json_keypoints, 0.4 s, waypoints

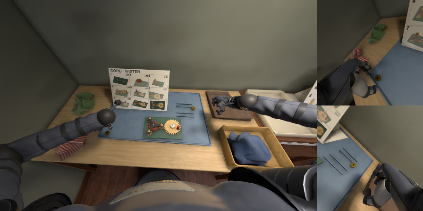R 469 -409 144, 0 0 -100, 100 0 0, 18, tips 17 24 106, 17 70 108, 6 43 74, -10 40 66, -21 39 60. L 440 269 110, 0 -1 -100, -44 -90 1, 38, tips 15 -20 125, 23 -73 126, 6 -73 125, -10 -40 66, -22 -39 60. Camera 124 -9 690, 60 -7 -79, -12 -99 0
{"right": {"points": [468.8, -408.9, 263.8, 449.8, -408.9, 143.7, 488.2, -409.0, 143.8], "thumb": [16.9, 23.5, 106.3], "index": [16.8, 70.4, 107.9], "middle": [6.2, 43.2, 74.2], "ring": [-10.0, 40.0, 66.2], "little": [-21.2, 38.7, 59.5]}, "left": {"points": [440.0, 269.4, 229.7, 426.9, 242.7, 109.9, 452.3, 294.4, 109.5], "thumb": [15.2, -20.3, 124.6], "index": [23.4, -73.0, 125.6], "middle": [6.1, -72.9, 125.3], "ring": [-10.1, -40.1, 65.9], "little": [-21.6, -38.7, 59.9]}}

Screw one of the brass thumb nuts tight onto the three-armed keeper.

{"right": {"points": [469.0, -409.2, 264.1, 450.1, -409.1, 144.0, 488.5, -409.3, 144.1], "thumb": [16.8, 23.6, 106.2], "index": [16.8, 70.0, 107.1], "middle": [6.2, 43.3, 74.3], "ring": [-10.1, 39.5, 65.6], "little": [-20.9, 38.7, 59.5]}, "left": {"points": [439.8, 294.8, 191.0, 429.6, 268.2, 71.0, 449.5, 321.7, 71.1], "thumb": [15.2, -20.5, 124.5], "index": [23.5, -73.5, 125.6], "middle": [6.1, -73.1, 125.3], "ring": [-10.1, -40.1, 65.4], "little": [-21.4, -38.7, 60.1]}}
